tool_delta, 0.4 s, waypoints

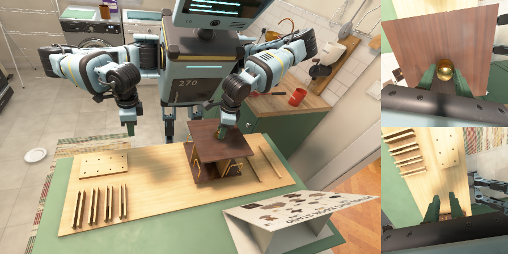R -151 489 454, 0 100 -1, -25 1 97, 22. L 188 510 506, 0 100 0, 9 0 100, 41. Base. Camera 749, 9 70 71, 99 -13 0

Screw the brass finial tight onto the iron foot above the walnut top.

R500500500 L500500500500500500482
